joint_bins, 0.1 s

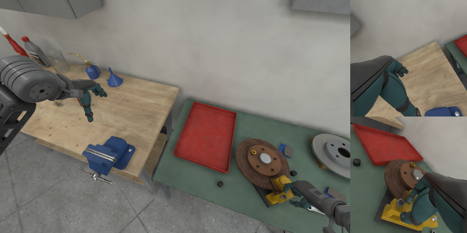R joints -45 47 33 123 63 -54 -12, 363 -452 123, 0 0 -100, 97 25 0, 14, tips 16 26 125, 15 66 125, 6 44 74, -10 40 66. L joints 58 58 -36 112 59 -92 37, 558 307 397, 0 0 -100, -100 0 0, 96, tips 15 12 123, 21 -106 124, 4 -106 125, -13 -107 122. Torso joints 442. Base. Camera 235 5 779, 61 4 -79, 7 -100 0

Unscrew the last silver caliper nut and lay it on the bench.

126 126 125 136 121 128 135 32 127 128 128 128 128 128 128 128 128 128 128 128 128 128 128 128 128 128 128 255 128 128 128 128 128 128 128 128 128 128 128 128 128 128 128 128
